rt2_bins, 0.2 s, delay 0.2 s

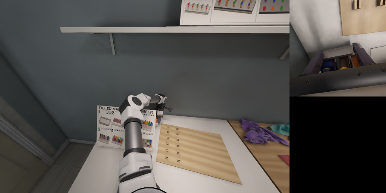R 874 -60 47, 0 -1 -100, -100 3 0, 72. Base. Camera 258 8 712, 82 8 -57, 10 -99 0

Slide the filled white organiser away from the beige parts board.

0 129 146 128 128 128 128 88 128 128 128
